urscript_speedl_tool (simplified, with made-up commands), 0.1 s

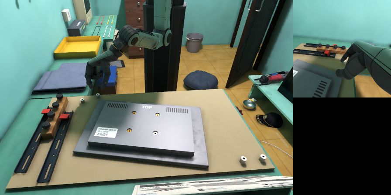R -229 475 686, -11 86 -50, -99 -4 14, 20, tips 20 28 149, 20 81 150, 8 52 89, -14 49 79. Base. Camera 595, -1 62 78, 100 1 0

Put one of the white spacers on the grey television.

speedl(in_tool([-0.113, 0.168, 0.074, -0.17, 0.21, 0.49]), a=5)
rq_move(255)
set_thumb([0.008, 0.104, -0.027])
set_index([0.017, -0.103, -0.025])
set_middle([-0.007, -0.001, -0.036])
set_ring([0.000, 0.000, -0.029])
set_base([0.000, 0.000, 0.00])
